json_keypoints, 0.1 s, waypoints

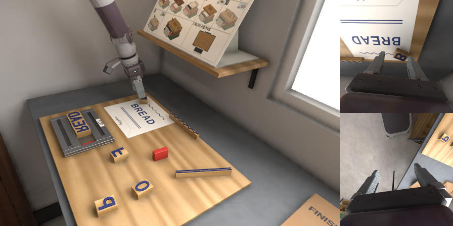R 346 -50 287, 0 0 -100, 0 100 0, 94. L 144 696 75, 19 17 -97, -73 68 -2, 62. Base. Camera 569 -28 514, -31 78 -54, 91 40 6
{"right": {"points": [346.3, -50.3, 406.6, 346.1, -107.5, 286.7, 346.1, 6.5, 286.5]}, "left": {"points": [121.4, 674.7, 190.8, 113.7, 723.5, 74.1, 173.5, 667.8, 75.5]}, "base": [0.0, 0.0, 0.000]}

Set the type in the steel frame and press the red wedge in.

{"right": {"points": [346.0, -51.0, 406.5, 345.9, -108.1, 286.6, 345.9, 5.9, 286.5]}, "left": {"points": [120.4, 705.7, 181.8, 128.5, 759.0, 67.1, 174.1, 691.1, 67.9]}, "base": [0.0, -0.4, 0.000]}
